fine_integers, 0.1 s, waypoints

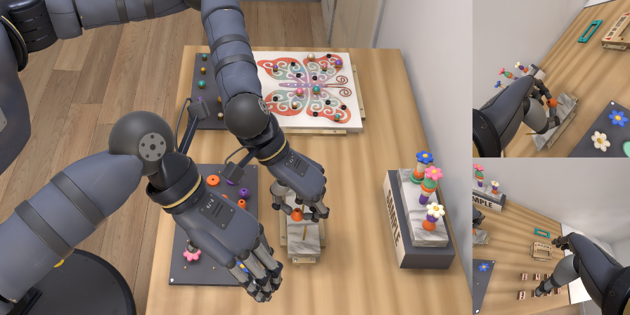R 609 -50 243, 0 0 -100, 100 0 0, 96, tips 15 -12 123, 21 106 124, 4 106 125, -13 107 122, -28 104 102. L 633 180 79, 3 0 -100, -100 -2 -3, 10, tips 18 -29 107, 18 -63 108, 6 -44 64, -10 -42 57, -21 -41 52. Camera 782 -426 890, -28 62 -73, 91 41 0
60882,-5033,24330,-22214,-22212,6,9600,1492,-1201,12307,2112,10563,12425,393,10632,12533,-1256,10667,12163,-2816,10435,10224,63250,17953,7936,-22318,21798,-280,958,1782,-2913,10659,1763,-6296,10831,634,-4446,6405,-970,-4165,5749,-2141,-4118,5246

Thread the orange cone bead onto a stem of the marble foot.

60859,-5060,24319,-22213,-22212,3,9600,1492,-1200,12307,2112,10562,12425,393,10631,12533,-1256,10666,12164,-2816,10434,10224,64608,18351,7936,-21842,22283,-286,0,1716,-3167,10497,1795,-5775,10569,636,-4454,6407,-991,-4016,5840,-2108,-4119,5245
